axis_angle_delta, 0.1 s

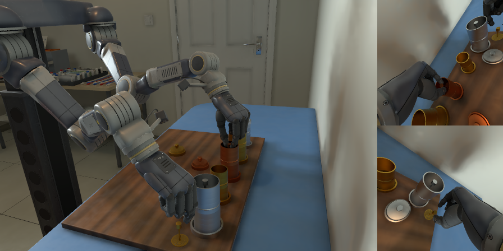R 615 -338 86, 0 0 -100, 98 -18 0, 13, tips 15 27 125, 15 67 126, 7 43 74, -10 40 66, -22 39 60. L 660 -63 124, 0 0 -100, -86 50 0, 1, tips 15 -34 125, 16 -57 126, 7 -44 68, -10 -41 61, -21 -40 55. Base. Camera 815 -764 458, -34 87 -36, 94 35 -5

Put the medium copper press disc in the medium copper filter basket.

right position: 0.0 0.0 0.0; gripper: 1.3; thumb: 0.0 0.0 0.0; index: 0.0 -0.1 0.0; middle: 0.0 0.0 0.0; ring: 0.0 0.0 0.0; little: 0.0 0.0 -0.1
left position: 0.1 0.0 0.0; gripper: 0.2; thumb: 0.0 0.1 0.0; index: 0.0 -0.1 0.0; middle: 0.0 0.0 0.1; ring: 0.0 0.1 0.1; little: 0.0 0.0 0.0
